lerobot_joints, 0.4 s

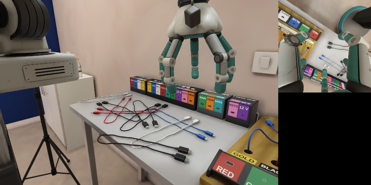R joints 60 15 117 0 44 -126, 299 -415 265, 4 -7 -100, 40 92 -5, 126, tips 0 -73 147, 67 -22 147, 41 57 147, -41 57 147, -67 -22 147. Torso joints 807. Base. Camera -31 -608 350, 62 72 -29, 75 -66 -3
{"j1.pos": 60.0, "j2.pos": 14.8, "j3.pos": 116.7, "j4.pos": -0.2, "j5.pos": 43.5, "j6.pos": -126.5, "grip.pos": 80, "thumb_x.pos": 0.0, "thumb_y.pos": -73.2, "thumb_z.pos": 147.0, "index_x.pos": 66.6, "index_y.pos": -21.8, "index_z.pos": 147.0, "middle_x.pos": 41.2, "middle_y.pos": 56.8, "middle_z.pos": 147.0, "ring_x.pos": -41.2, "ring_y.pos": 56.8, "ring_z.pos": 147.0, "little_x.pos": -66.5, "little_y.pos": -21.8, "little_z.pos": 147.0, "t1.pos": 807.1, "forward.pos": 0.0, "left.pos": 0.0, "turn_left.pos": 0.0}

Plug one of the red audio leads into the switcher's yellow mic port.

{"j1.pos": 55.5, "j2.pos": 15.5, "j3.pos": 119.3, "j4.pos": 0.1, "j5.pos": 35.9, "j6.pos": -104.7, "grip.pos": 61, "thumb_x.pos": 0.0, "thumb_y.pos": -61.5, "thumb_z.pos": 147.0, "index_x.pos": 49.6, "index_y.pos": -16.4, "index_z.pos": 147.0, "middle_x.pos": 30.7, "middle_y.pos": 42.4, "middle_z.pos": 147.0, "ring_x.pos": -30.7, "ring_y.pos": 42.4, "ring_z.pos": 147.0, "little_x.pos": -49.6, "little_y.pos": -16.4, "little_z.pos": 147.0, "t1.pos": 807.1, "forward.pos": 0.0, "left.pos": 0.0, "turn_left.pos": 0.0}
